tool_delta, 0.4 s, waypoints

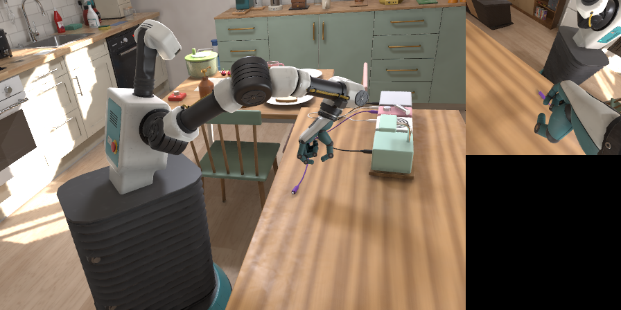R 194 590 993, 15 94 -32, -99 16 2, 10, tips 18 29 107, 18 64 108, 6 44 74, -10 40 66, -21 40 59. Base. Camera 1468, -5 47 88, 100 10 0

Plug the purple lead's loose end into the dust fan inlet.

R480572540467507538501t500500500i500500500m500500500r500500500l500500500 B500500500
